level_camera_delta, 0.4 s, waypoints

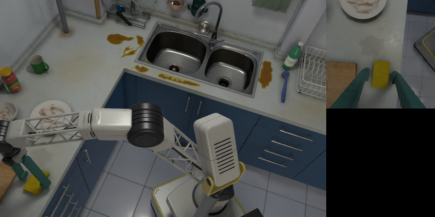R -507 1391 526, 0 100 0, 95 0 -32, 92. Camera 2258, 6 82 57, 100 -7 0

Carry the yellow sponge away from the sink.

R521424500
